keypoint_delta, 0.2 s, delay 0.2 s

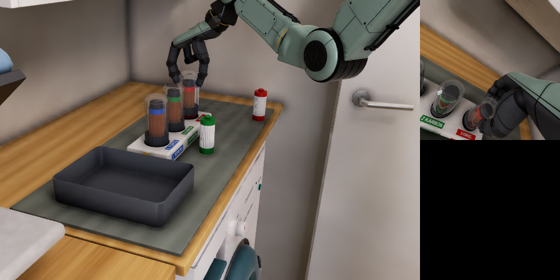R -47 316 1128, 0 100 1, -88 -1 47, 48, tips 20 21 148, 31 87 150, 8 87 150, -13 51 67. Camera 474, 2 41 91, 100 -4 0

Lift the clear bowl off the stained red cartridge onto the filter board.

R502498503493499527506500464t500523495i498488498m500487496r500500500
